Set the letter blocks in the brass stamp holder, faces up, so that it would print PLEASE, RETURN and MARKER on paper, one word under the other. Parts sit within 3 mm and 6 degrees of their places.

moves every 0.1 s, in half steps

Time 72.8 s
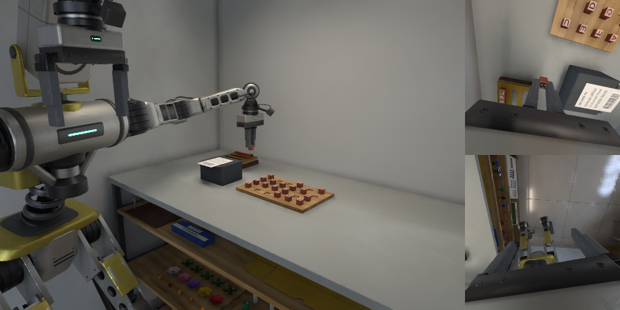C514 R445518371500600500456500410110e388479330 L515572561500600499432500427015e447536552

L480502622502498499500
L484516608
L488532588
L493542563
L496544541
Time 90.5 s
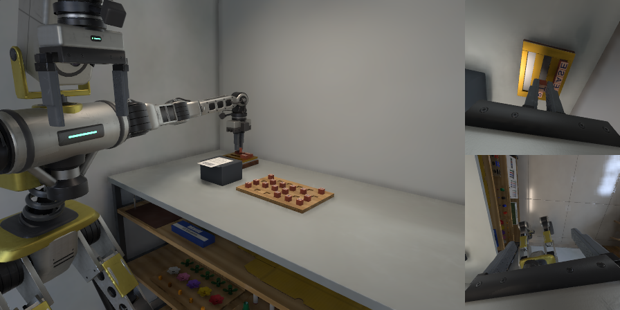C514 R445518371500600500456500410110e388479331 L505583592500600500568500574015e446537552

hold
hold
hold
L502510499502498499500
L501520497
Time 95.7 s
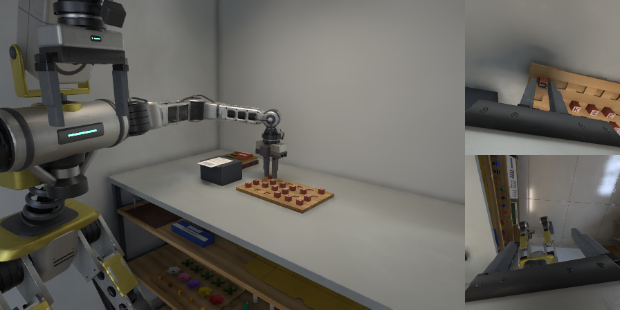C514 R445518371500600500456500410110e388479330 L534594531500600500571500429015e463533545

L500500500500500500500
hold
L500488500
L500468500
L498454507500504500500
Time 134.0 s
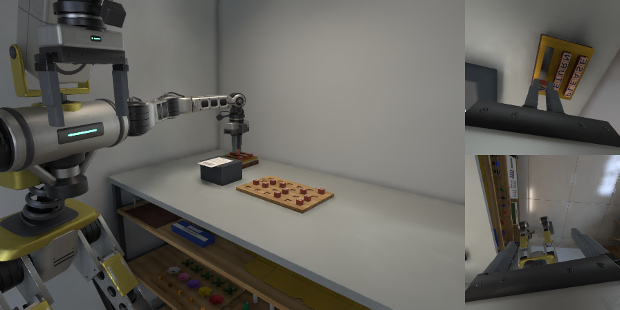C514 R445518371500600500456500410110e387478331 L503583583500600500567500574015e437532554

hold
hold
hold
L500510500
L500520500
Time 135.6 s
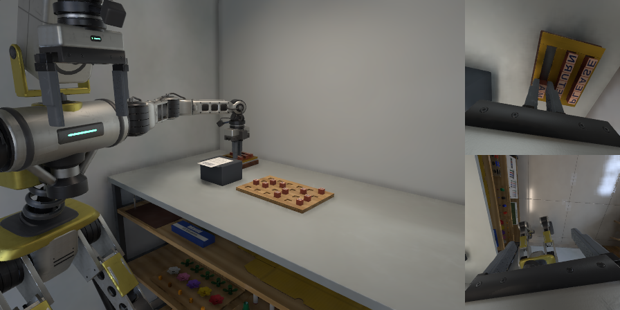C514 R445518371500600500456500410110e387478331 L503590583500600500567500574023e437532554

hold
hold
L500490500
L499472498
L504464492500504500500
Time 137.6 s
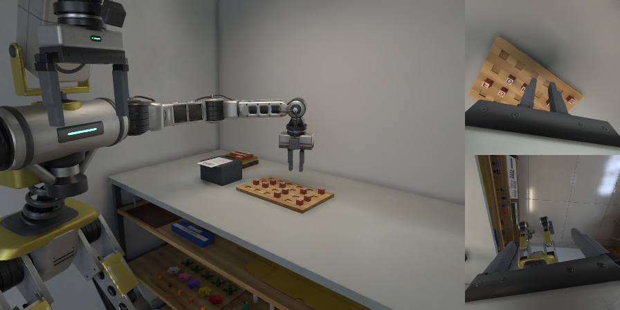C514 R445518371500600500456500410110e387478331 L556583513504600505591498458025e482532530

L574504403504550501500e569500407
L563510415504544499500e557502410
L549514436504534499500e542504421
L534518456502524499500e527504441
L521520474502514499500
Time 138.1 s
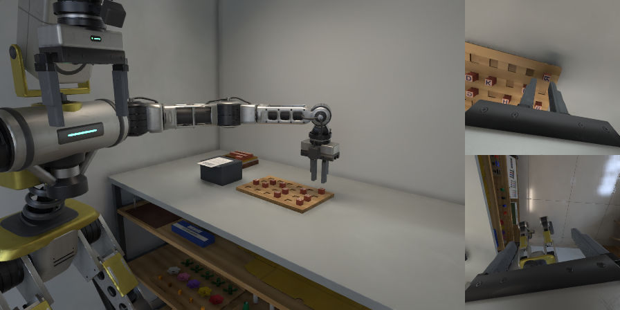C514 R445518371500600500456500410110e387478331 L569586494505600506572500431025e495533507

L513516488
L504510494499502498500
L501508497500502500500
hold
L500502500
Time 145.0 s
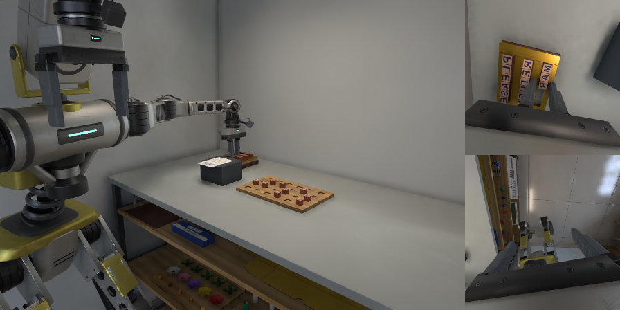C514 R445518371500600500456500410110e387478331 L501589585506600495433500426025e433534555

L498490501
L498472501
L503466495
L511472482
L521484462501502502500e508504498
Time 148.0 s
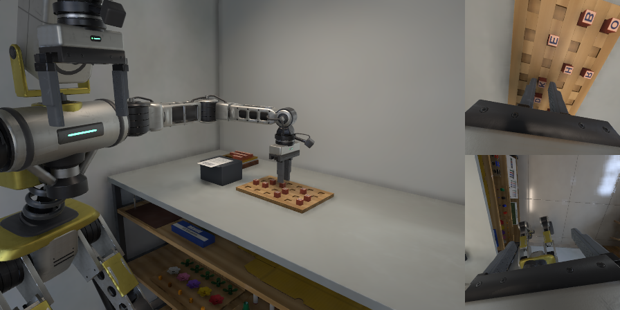C514 R445518371500600500456500410110e388478331 L542591508500600500430500429025e476533536

L500522500
L500512500
hold
hold
hold
L500500500500500500475
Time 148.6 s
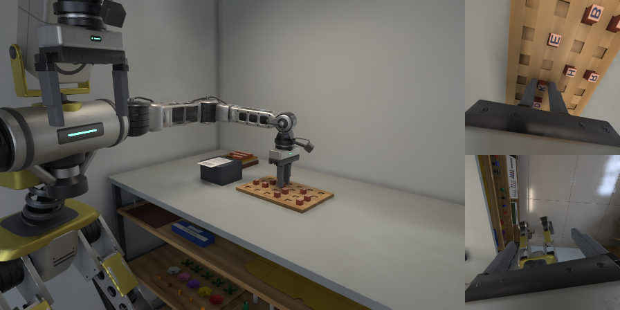C514 R445518371500600500456500410110e388478331 L542594508500600500430500429025e476534536

hold
hold
hold
L500488500
L500468500
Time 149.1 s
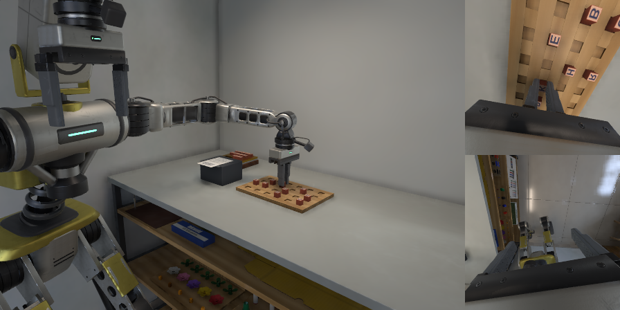C514 R445518371500600500456500410110e388478331 L542593508500600500429500429015e476533536

L497454505500494500500
L492450515501484502500
L484458528501470502500
L476468543500452500500
L468480557500436500500
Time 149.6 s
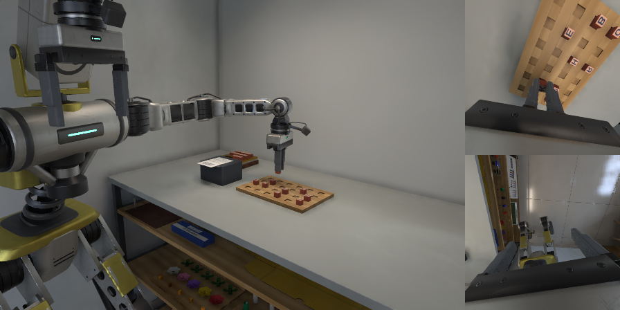C514 R445518371500600500456500410110e388478331 L539582514500600500447500415015e472532539

L462490567500424500500
L458496572500416500500
L457500577500414500500
L457500575500414500500
L457500575501414502500
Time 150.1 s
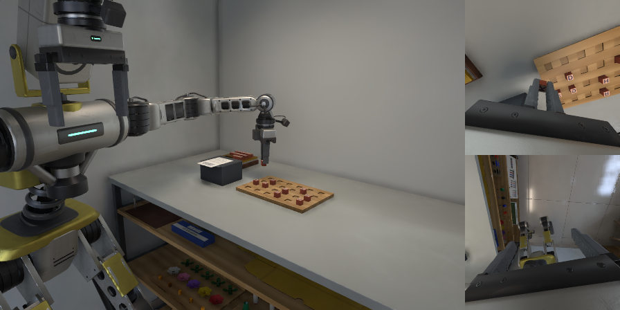C514 R445518371500600500456500410110e388478331 L527581535500600500527500404015e458532548

L457500575501414502500e452504522
Re501502502 L457500575500414500500e453508517
L457500575500414500500e454506513
L457500577500414500500e459504509
L457500577501414502500e461504510
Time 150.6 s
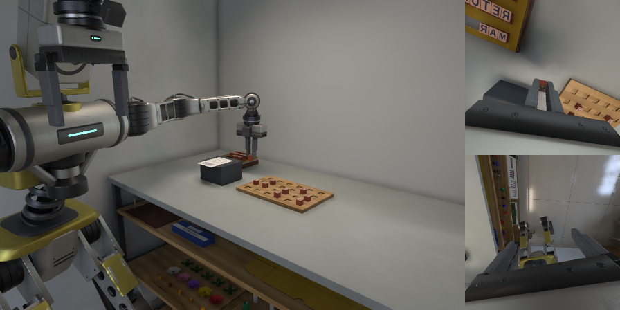C514 R445518371500600500456500410110e387478331 L516581555500600500588500452015e445533553

L459500574500414500500e461502508
L459500574502414499500e464500507
L457500575502414499500e468500506
L457500575501414502500e476502503
L457500575500414500500e478504503
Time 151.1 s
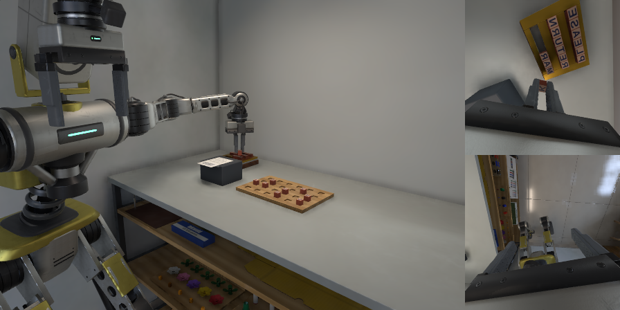C514 R445518371500600500456500410110e388478331 L504581575500600500596500530015e436533554

L461500569500420500500e486502502
L465500562500432500500e490502501
L475500546502448499500
L483502531502464499500
L491504518500480500500
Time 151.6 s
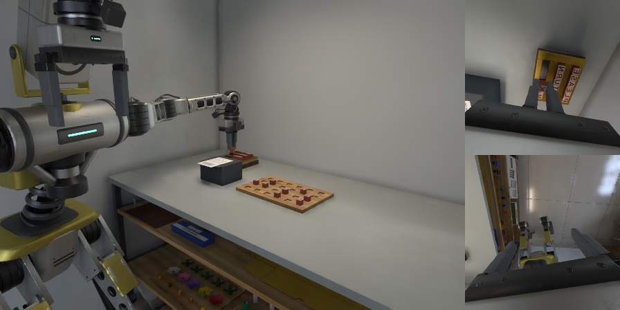C514 R445518371500600500456500410110e388478331 L497581587500600500571500571015e433534555

L496508508500492500500
L499510503
L498510501500498500500
hold
L500504500
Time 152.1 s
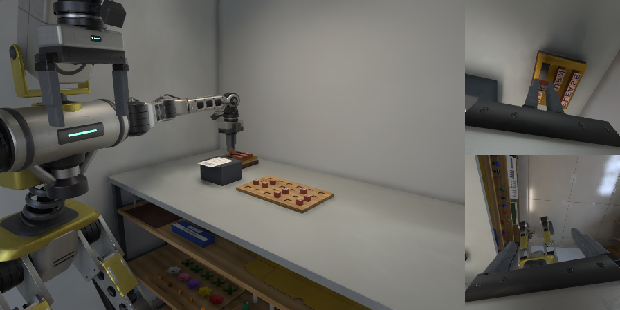C514 R445518371500600500456500410110e388478331 L497583588500600500567500574015e433534555

hold
hold
hold
L500508500
L500518500503500501500
L501522502
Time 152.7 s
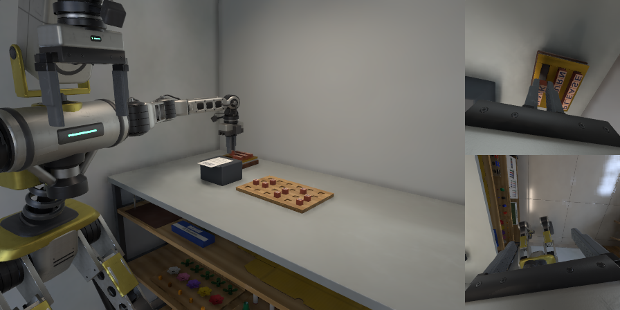C514 R445518371500600500456500410110e388478331 L497586588500600501567499574015e433534555

L500520500
L503514497
L505510496
L503508497
L502508499
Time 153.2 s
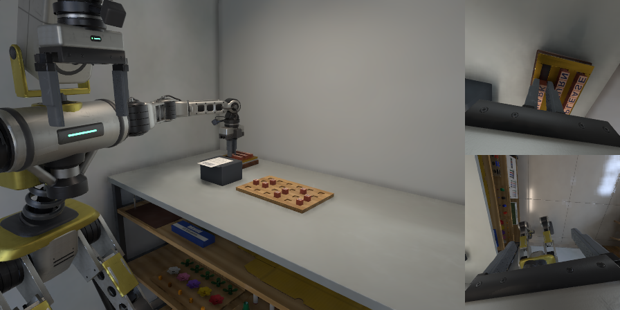C514 R445518371500600500456500410110e388478331 L497589588500600501567499574015e433535555

hold
hold
L500500500
hold
L500500500500500500510
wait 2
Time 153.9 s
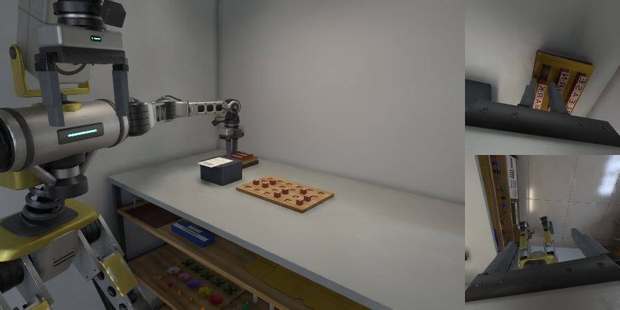C514 R445518371500600500456500410110e388478331 L497590588500600501567499574025e433535555

hold
L500498500
L500482500
L501466497
L508468487
L518478471
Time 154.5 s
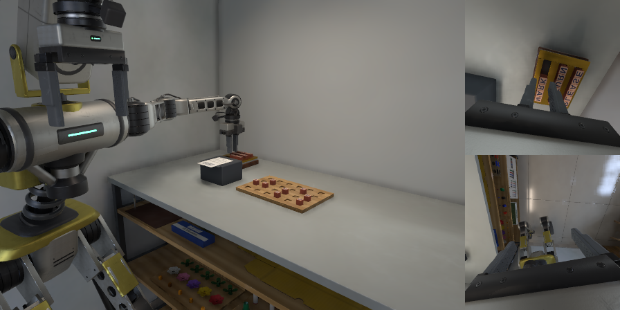C514 R445518371500600500456500410110e388478331 L498584587500600501567499574025e434534555

L534490447500502500500e510506497
L546496428
L559500410
L566500397498502501500
L570500390
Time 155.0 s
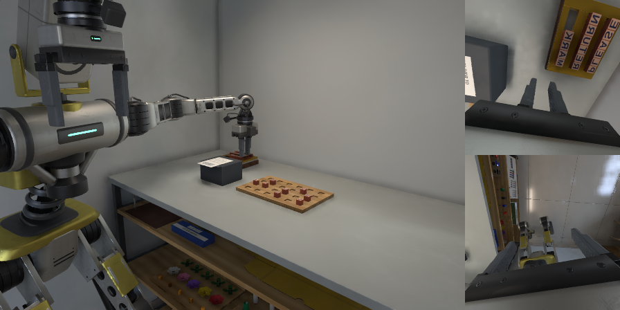C514 R445518371500600500456500410110e388478331 L511583567500600501568499573025e440533554

L570500390
L570500390
L570500390500502500500
L570500390
L570500390497502499500
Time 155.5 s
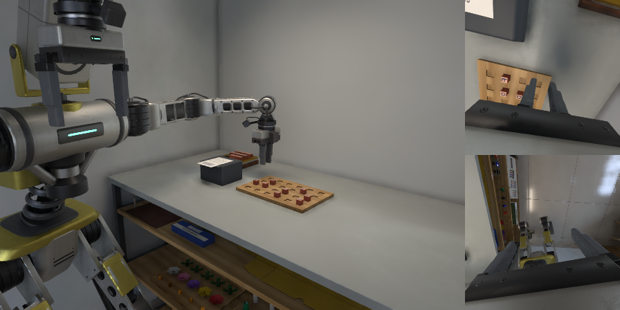C514 R445518371500600500456500410110e388478331 L531583534499600501569500572025e459532547

L570500390497502499500
L570500391
Re498500501 L570500391500502500500e582492434
L568502392
L561504403
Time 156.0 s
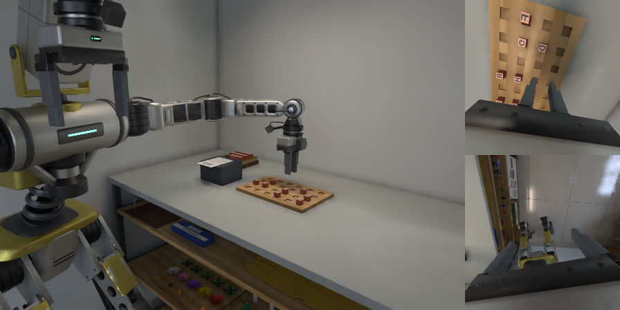C514 R445518371500600500456500410110e387478331 L550583505499600500570500571025e480531531

L552514418499502498500
L539518444
L524520463
L512518479
L507514489
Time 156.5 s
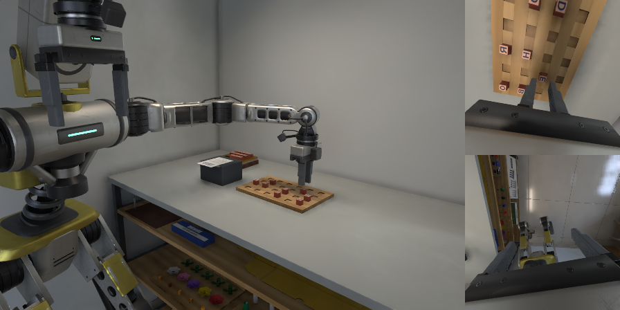C514 R445518371500600500456500410110e387478331 L557588494500600500571500571025e490532519

L503510497
L500506500
hold
hold
hold
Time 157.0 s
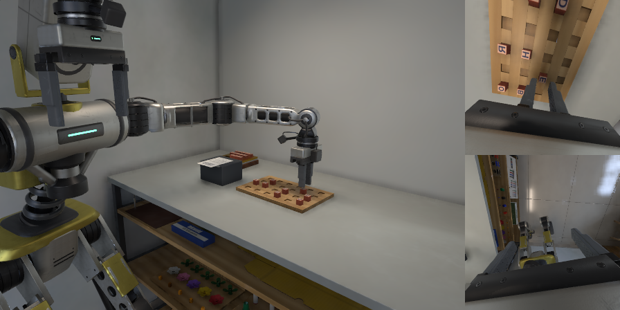C514 R445518371500600500456500410110e387478331 L557589493500600500571500571025e490533519

L500512500
L500524500
L500526500
L500520500
L500512500
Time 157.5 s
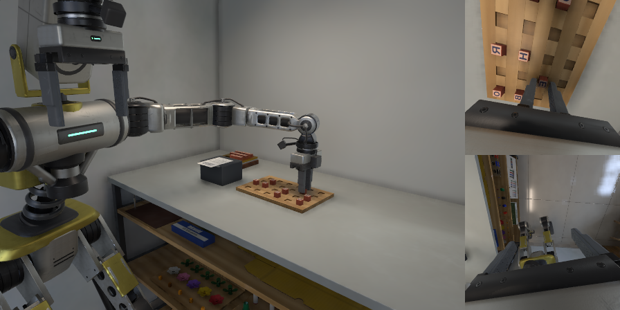C514 R445518371500600500456500410110e387478331 L557594493500600500571500571025e490534519

hold
hold
hold
L500500500500500500475
hold
hold
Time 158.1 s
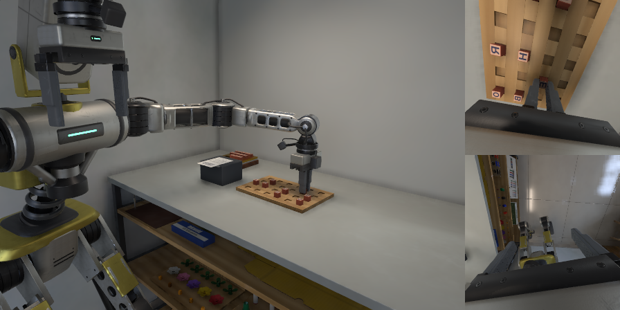C514 R445518371500600500456500410110e387478331 L557594493500600500571500571015e490534519

hold
L500488500
L500468500
L496454506500504500500
L488452516500514500500
L477458534500530500500
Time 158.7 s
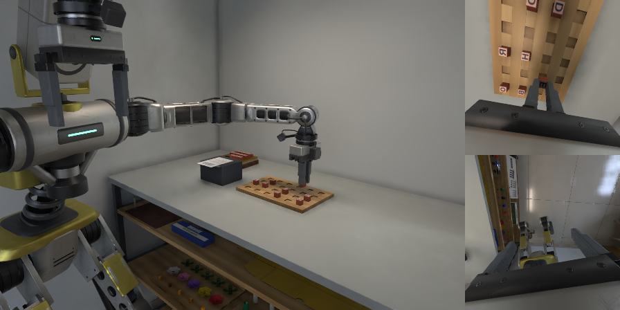C514 R445518371500600500456500410110e387478331 L557587494500600500572500569015e489532521

L466468553501546502500
L455478569501562502500
L446490582500576500500
L441496590500582500500
L441500592501584502500
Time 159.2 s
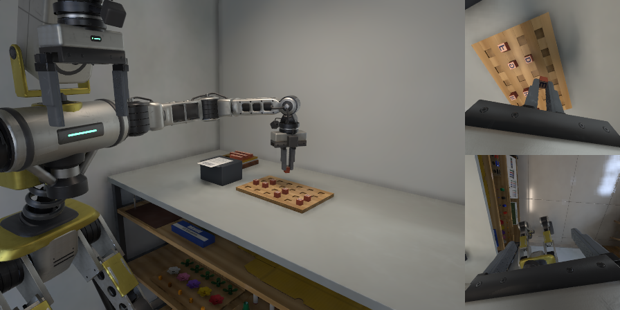C514 R445518371500600500456500410110e387478331 L546581511501600500597499522015e475531536

L441500590501584502500
L441500590500584500500
L439500593500584500500
L441500592501584502500
L441500590501584502500e436508529
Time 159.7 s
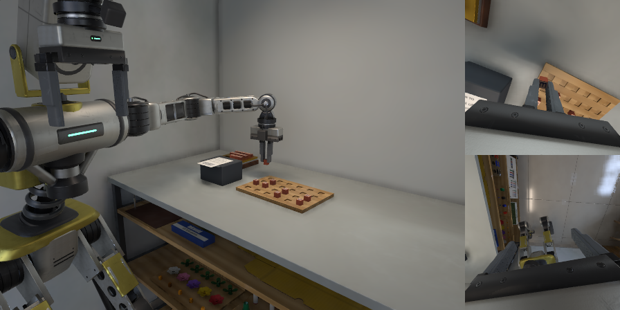C514 R445518371500600500456500410110e387478331 L528581538500600500581500442015e457532548

Re501502502 L441500590500586500500e436512524
L441500592500586500500e439510519
L441500592500584500500e444504516
L439500591500584500500e445502513
L439500591500584500500e451504509
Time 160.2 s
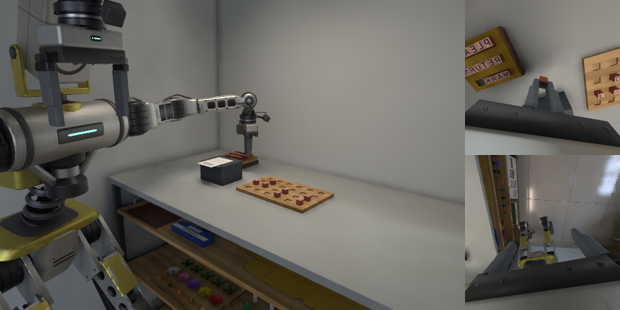C514 R445518371500600500456500410110e387478331 L512581563500600500518500402015e441534553

L441500592503586501500e460504506
L441500592503586501500e466502505
L445500585500580500500
L452500572500568500500
L463500556500552500500
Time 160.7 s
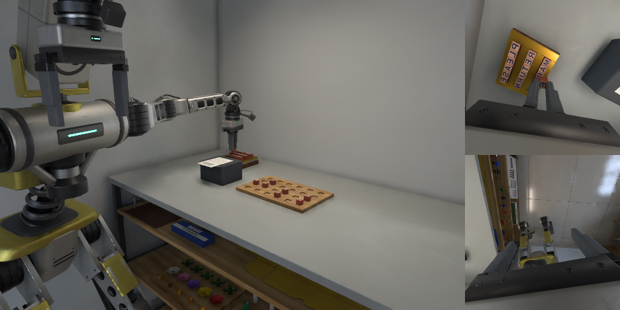C514 R445518371500600500456500410110e387478331 L499581584500600500453500412015e433534555

L475502540502536499500
L486504521502522499500
L495508510501510502500
L499510503
L500510500500502500500
